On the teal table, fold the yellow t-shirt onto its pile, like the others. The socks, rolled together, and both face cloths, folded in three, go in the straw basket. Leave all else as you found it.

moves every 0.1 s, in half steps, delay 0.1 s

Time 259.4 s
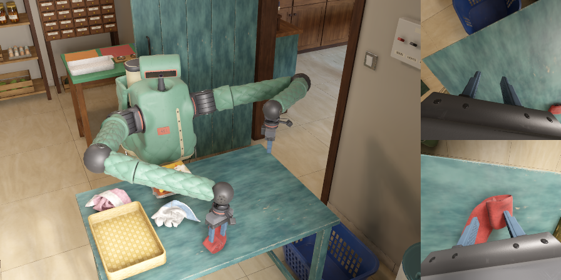C533 R507810559491599491429487430055e390731591 L572780674500600500480500402044e624744787

R505498519505482495500
R505498521505480495500
R505498521505480495500
R505498519505482497500
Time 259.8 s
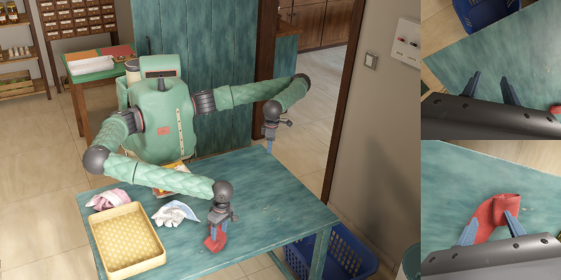C533 R508810563495600493438492422058e388732591 L572780674500600500480500402044e624744787

R503498520505482497500e510510498
R503500522505482497500
R503500520505482497500
R503500520505482497500
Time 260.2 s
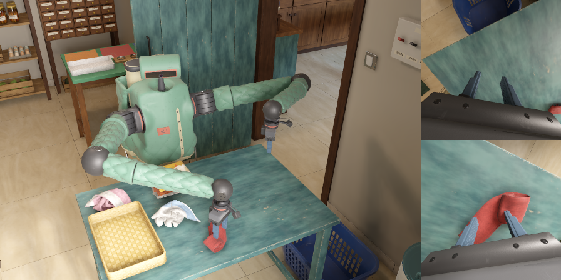C533 R510811567498600496449496414058e387733590 L572780674500600500480500402044e624744787

R502498518503484497503
R501498514503490497500
R500496510504492499500
R499498504502496500500
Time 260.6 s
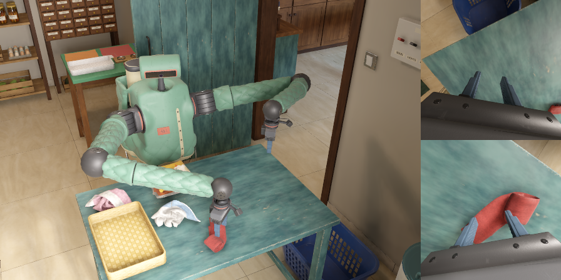C533 R510811570500600499458499409061e386735590 L572780674500600500480500402044e624744787

R499496502
hold
hold
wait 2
R498494500
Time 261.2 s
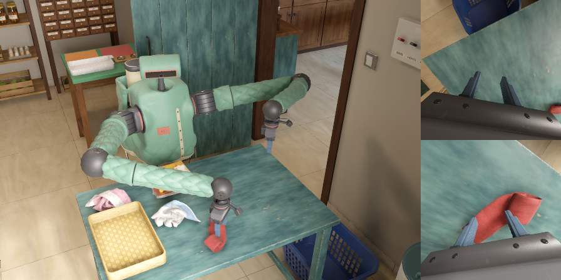C533 R511811571500600500460500408061e386735590 L572780674500600500480500402044e624744787

R498490500500500500497
R498486500
R496484501500500500493
R496480501
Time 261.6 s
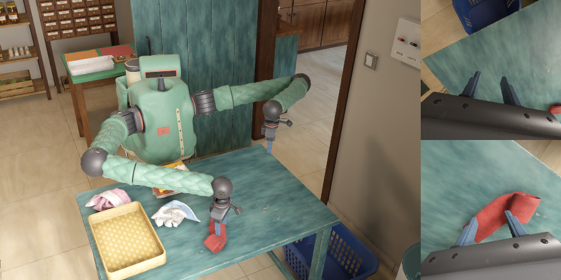C533 R511809571500600500460500408054e386735590 L572780674500600500480500402044e624744787

R498480499500500500493
R496482493498502500500
R494484485496504501489
R487484464492506502500
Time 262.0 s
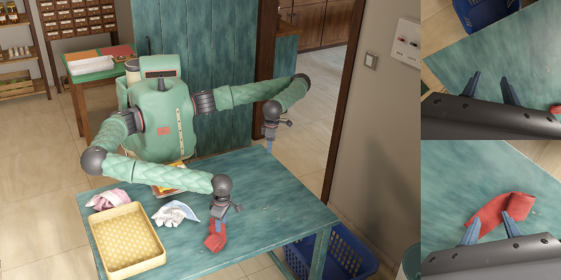C533 R510806570499600499459499409038e386733590 L572780674500600500480500402044e624744787

R480486445491510504491
R476490436487514507500
R474492434485516508500
R475494447485518508500e519490503
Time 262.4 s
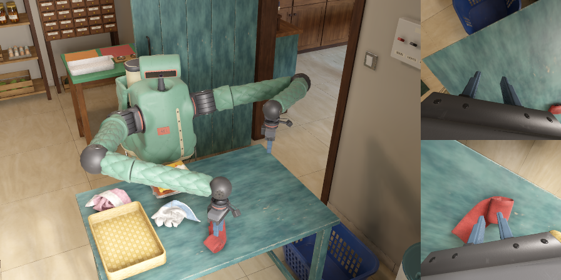C533 R507804558495600492452491413027e386731591 L572780674500600500480500402044e624744787

R475496457485518508497
R475500467486518510500
R474506471488516509500
R480508478489514507500
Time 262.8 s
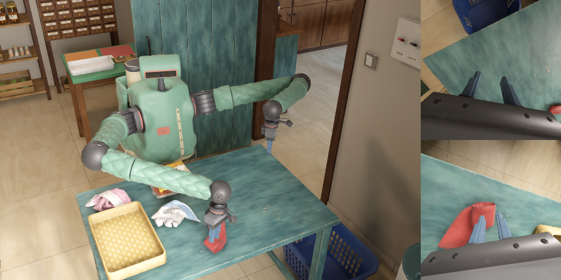C533 R502804549488598484442479421024e388728592 L572780674500600500480500402044e624744787

R486510487493510504500
R493514496497506503500
R496518501
R500520502
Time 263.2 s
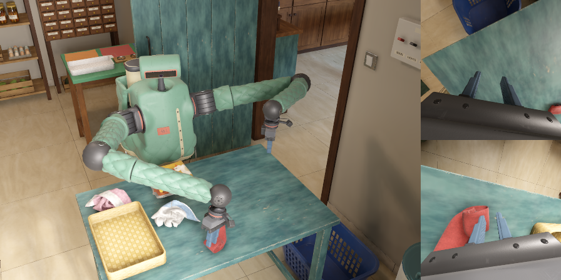C533 R500807547484597481438475426024e389728592 L572780674500600500480500402044e624744787

R500518502
R503514503500498500500
R503506505501494498500
R508502506503486497500
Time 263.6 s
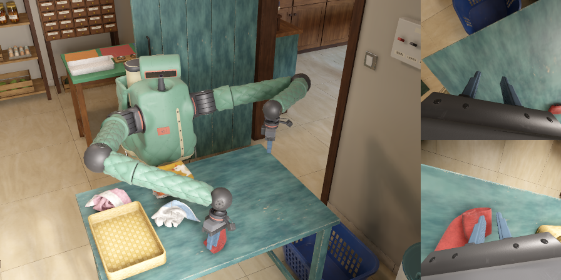C533 R501811547484597481439475425024e390730591 L572780674500600500480500402044e624744787

R508500508505480497500
R511498512507476494500
R513498511509472494500
R513498511509472494500
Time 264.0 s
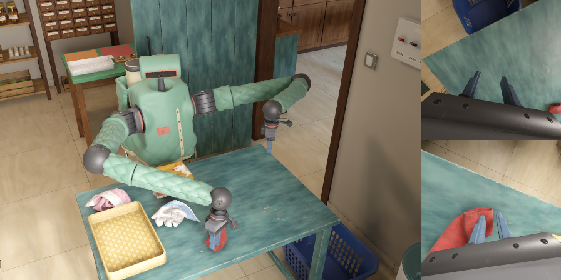C533 R503812549489598483450480416024e389732591 L572780674500600500480500402044e624744787

R512498514507472494500
R510498516507472496500e507514496
R509498518508472498500e512512497
R509498520510474498500
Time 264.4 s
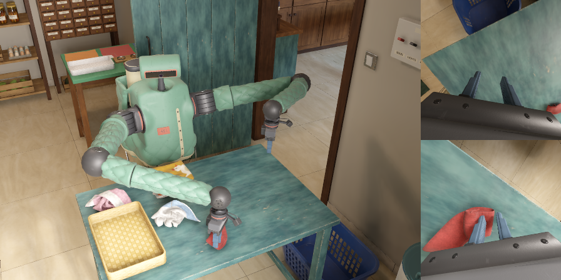C533 R506812552495599487468486406024e387734590 L572780674500600500480500402044e624744787

R508500523510474498500
R505498521507478496500
R503496522505482497500
R501496522506484499500
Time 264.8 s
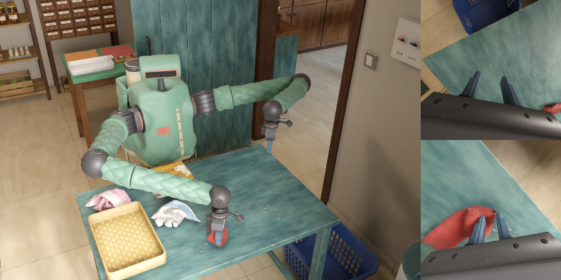C533 R508812557499600492486492401024e386736590 L572780674500600500480500402044e624744787

R501498522508486498500
R501498520508490498500
R498498519506492501500
R498498517506492501500
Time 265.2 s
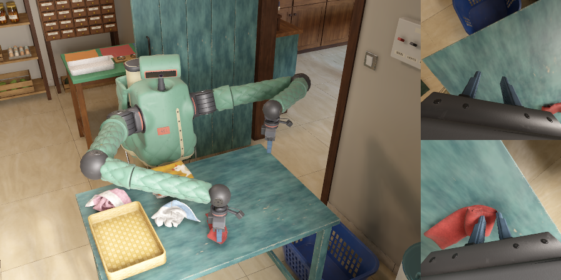C533 R509812560500600497494497400024e386737589 L572780674500600500480500402044e624744787

R498498515
R497498511504498499500
R496496509502498500500
hold
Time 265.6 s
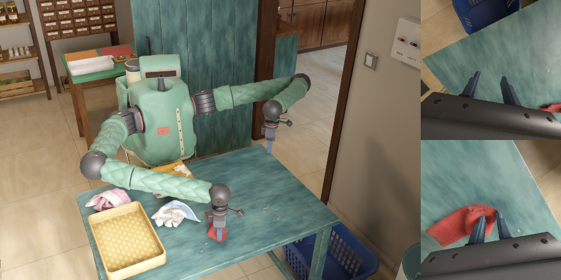C533 R509812563500600500497500400024e385738589 L572780674500600500480500402044e624744787

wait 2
R498496500
R498494500
R498492500
R496492501
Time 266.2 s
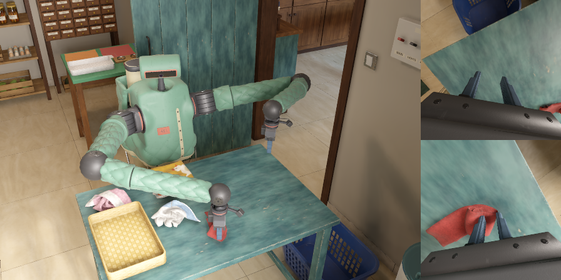C533 R509812563500600500497500400024e385738589 L572780674500600500480500402044e624744787

R496492501
R498490500
R498488499
R498488499500500500503
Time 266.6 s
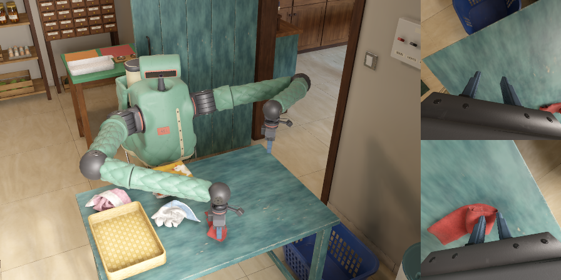C533 R509811563500600500497500400024e385737589 L572780674500600500480500402044e624744787

R496490501
R496490501
hold
R498492500
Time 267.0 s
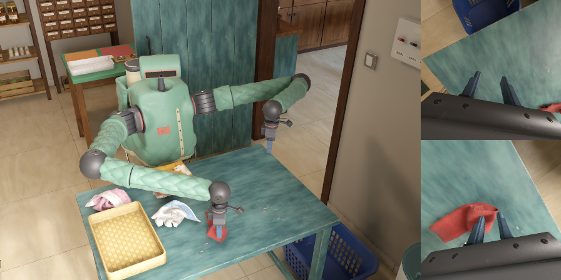C533 R508809563500600500497500400027e385737590 L572780674500600500480500402044e624744787

R496494501502502500500
R496496501504504499504
R494498501507508496500
R494500501509512494506
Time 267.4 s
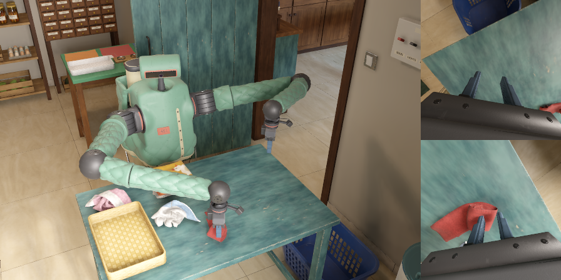C533 R508808563500600501496501400027e385737590 L572780674500600500480500402044e624744787

R494500501515516492500
R495500503518520491500
R493500504520524491500e495524495
R491500506523526492504
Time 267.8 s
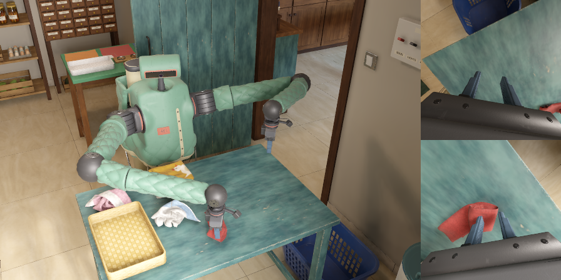C533 R507809563507599512483513402033e381741589 L572780674500600500480500402044e624744787

R491500506525526492500
R493502506525524492500
R493502504523524494500
R493502504524522496503
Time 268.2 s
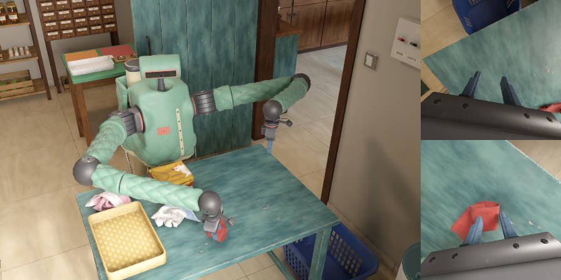C533 R506809564514596525469529409037e377745588 L572780674500600500480500402044e624744787

R495500505520518497500
R495502505516514498500
R495502503512510497500
R496502501506506499500
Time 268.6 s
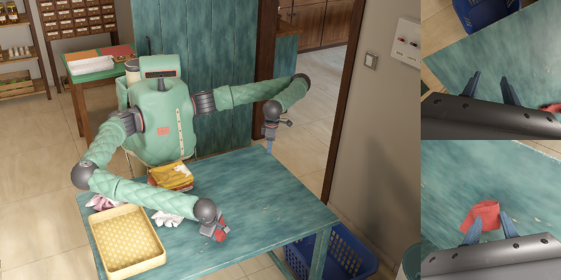C533 R505811565521590538457543421040e374750587 L572780674500600500480500402044e624744788

R496500501
R499500502
R497502503
R499502502
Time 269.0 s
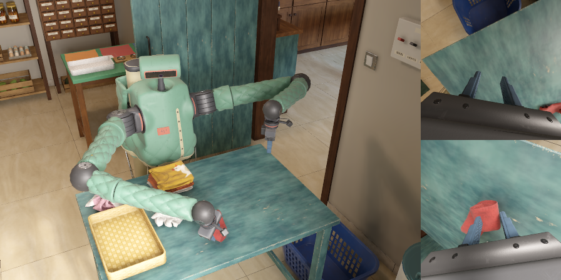C533 R505811565522590539456544422040e374750587 L572780674500600500480500402044e624744788

R498502500
R498502500
R496504501
R497504503498500500497
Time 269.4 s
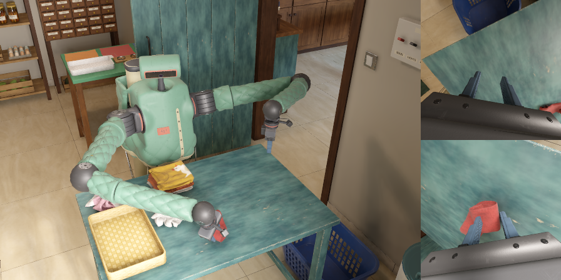C533 R505812565522590539456544422040e374751587 L572780674500600500480500402044e624744788

R499502502
R499502502498500500500
R498502500498500500500
R498502500
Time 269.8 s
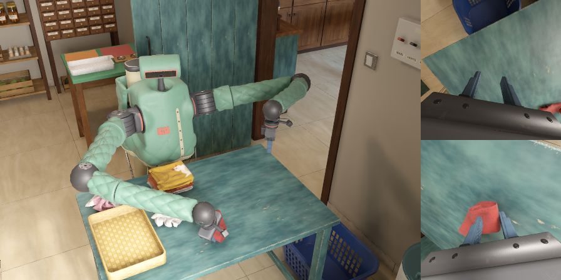C533 R505814565521590538456543422037e374751587 L572780674500600500480500402044e624744788

R499502502498500500500
R499502502
R499500502498500500500
hold
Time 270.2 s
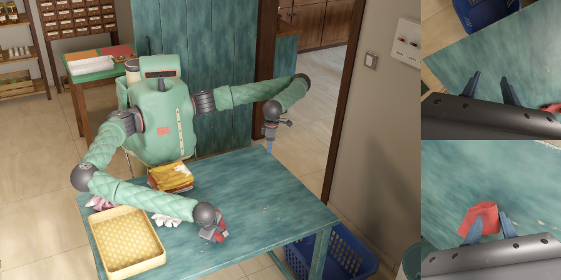C533 R506815565521591537455542421037e374751587 L572780674500600500480500402044e624744788

hold
R498498500500500500494
R499498502504500499500
R501500506507500496489
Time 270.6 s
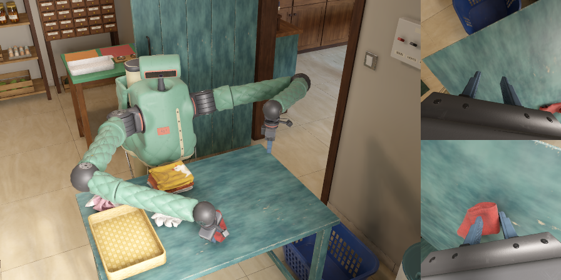C533 R506815565521591536455542421035e375751587 L572780674500600500480500402044e624744787

R501500506507500494500
R501498506509500494493
R501498506511500493500
R499498506511500493495
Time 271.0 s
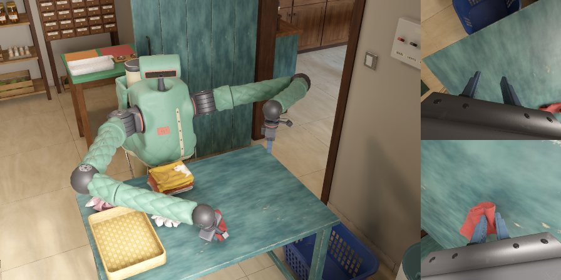C533 R506815567524588542457548424019e374753587 L572780674500600500480500402044e624744787

R499498506507500496500
R499498506504500499493
R502496508502500500493
R502496508
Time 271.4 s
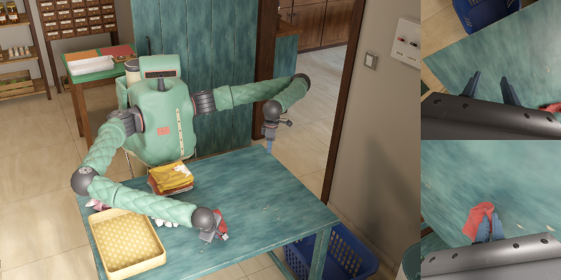C533 R507815568526585546458553426007e374756587 L572780674500600500480500402044e624744788

hold
hold
hold
R498496500498500500505
R499494502496500501500
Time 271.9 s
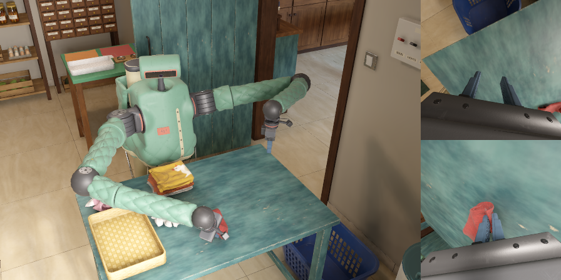C533 R507815568526585546458553426007e374756587 L572780674500600500480500402044e624744787

R499492504494498499500
R499490504492498500500
R499488504488498501505e511482502
R498486507486496501505
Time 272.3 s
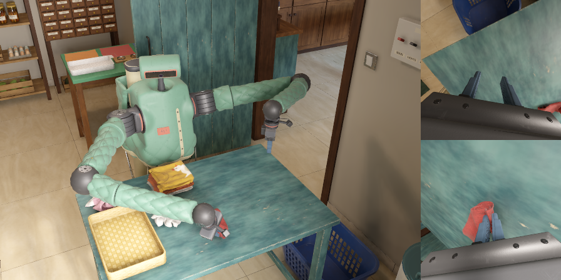C533 R508814569525587542458549423007e374754587 L572780674500600500480500402044e624744788

R498484509484494500505
R500484508483494498496
R500484508481492498500
R498488509481492498500
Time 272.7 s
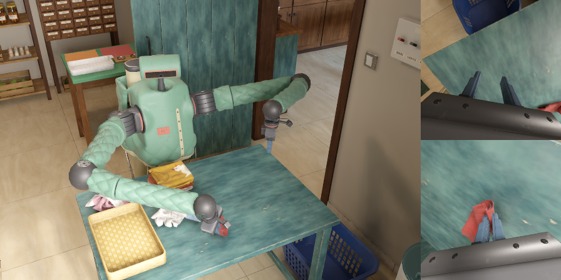C533 R508811570524592532462540416008e373749588 L572780674500600500480500402044e624744788

R498488511479490499500
R498486511477488499500
R499484513475486498500
R498486515472484496500
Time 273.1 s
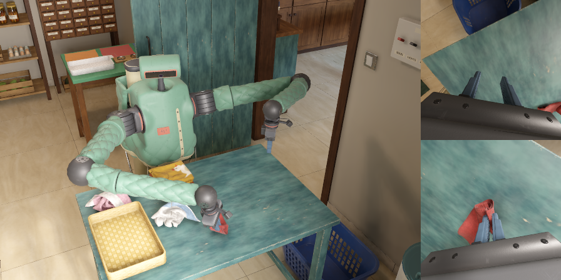C533 R508809572522596519469526409008e372744589 L572780674500600500480500402044e624744787

R498486515470482497500
R498488515471480499500
R499490515471482499500
R498492517469482499500
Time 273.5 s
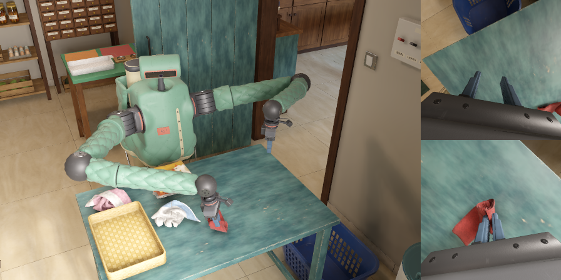C533 R508807575523597502482507402008e370739590 L572780674500600500480500402044e624744787

R498494517467482500500e507476504
R498494517467484502500e512472505
R498498517467486502500
R498498517469488501500
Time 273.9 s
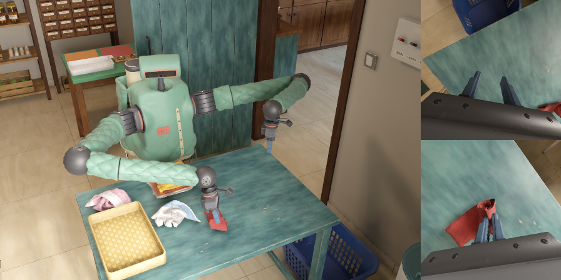C533 R508806578523596482494483402008e370733591 L572780674500600500480500402044e624744787

R498500517467488502500
R498500517466488502500
R497502519466488502500
R497502519468490504500
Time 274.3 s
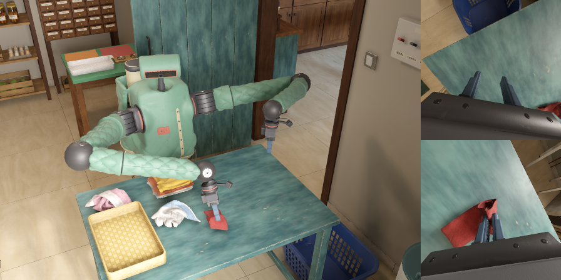C533 R508807582525588460504458410008e372728593 L572780674500600500480500402044e624744787

R496504517468492504500e532484503
R498504515468492504500
R495504514470492503500
R495504514472494503500
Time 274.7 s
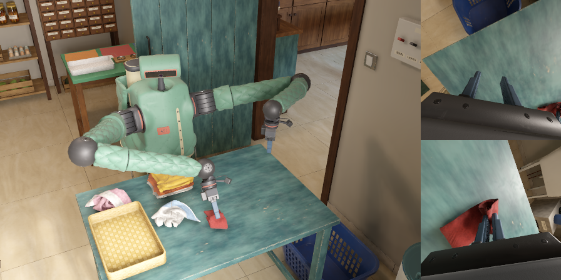C533 R508808585526579444510440420008e375724593 L572780674500600500480500402044e624744787

R495506514472494505500
R495508514472496505500
R495508512474496502500
R497508511474496502500e539500499
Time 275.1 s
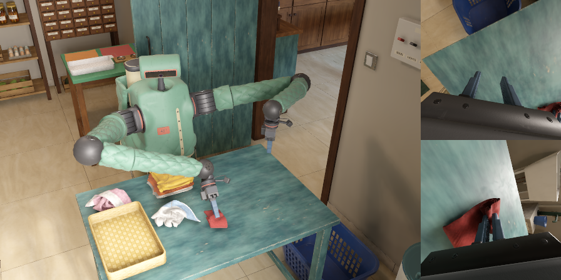C533 R507810588526566429515425436008e382723594 L572780674500600500480500402044e624744787

R494508510478498503500
R496506509482498502500
R495504505488498501500
R497502503492498500500
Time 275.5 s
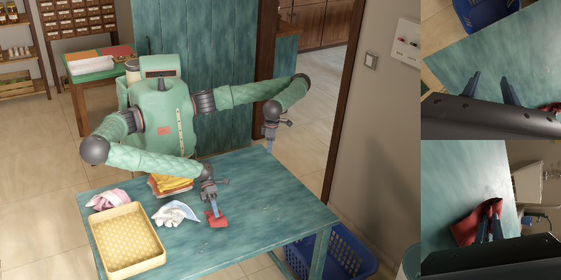C533 R507812590527557422517418446008e386722594 L572780674500600500480500402044e624744787

R497500503496500501500
hold
hold
hold
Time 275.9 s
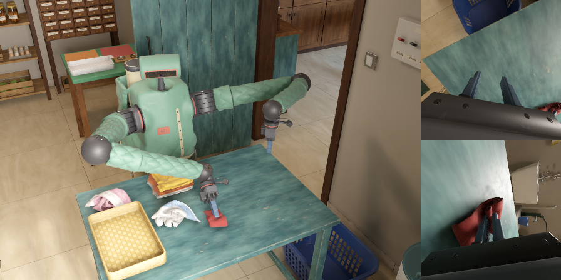C533 R507812590527555421517416448008e388723594 L572780674500600500480500402044e624744787

hold
hold
R498498500
hold
hold
hold
hold
R498498500
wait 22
R498498499500500500504
R499496496500500500512
R499494496
R499492496500500500511
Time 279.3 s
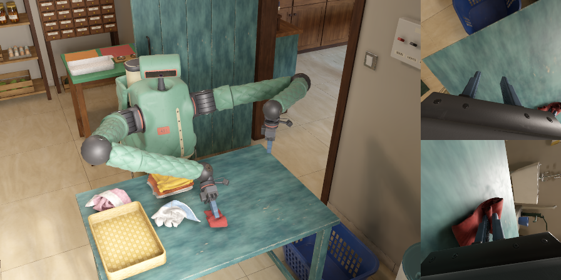C533 R507812589526555421517416448019e388722594 L572780674500600500480500402044e624744787

R498490499
R497490503500500500505
R496484509
R494482516
